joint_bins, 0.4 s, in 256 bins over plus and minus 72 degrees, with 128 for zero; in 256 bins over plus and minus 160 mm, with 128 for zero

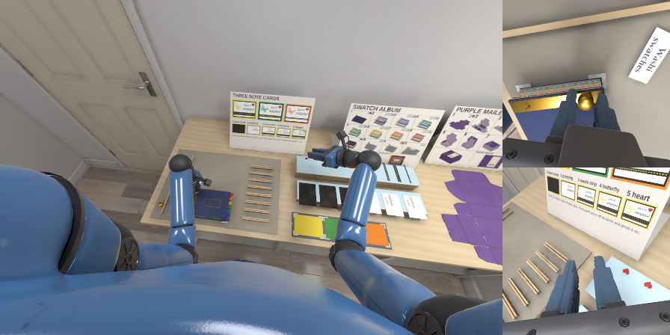R joints 11 17 92 49 -83 126, 630 -151 197, 46 67 -58, 78 -62 -10, 22. L joints 20 0 106 0 -106 55, 413 338 61, 0 0 -100, 96 -26 -1, 25. Torso joints 730. Base. Head 11 57. Camera 99 14 843, 53 11 -84, 20 -98 0

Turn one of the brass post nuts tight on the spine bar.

128 128 128 128 128 128 61 128 128 128 128 128 211 68 128 128 128 128 128 128
